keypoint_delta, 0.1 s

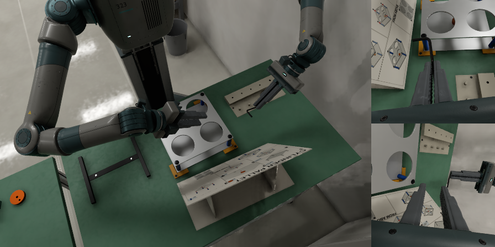R -7 765 440, 72 60 35, 54 -80 26, 29. L 219 842 537, -58 75 -32, -53 -4 85, 5. Base. Camera 1013, -7 87 48, 100 7 0

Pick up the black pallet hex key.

R500500500 L439499478480477492473476498 B500500500
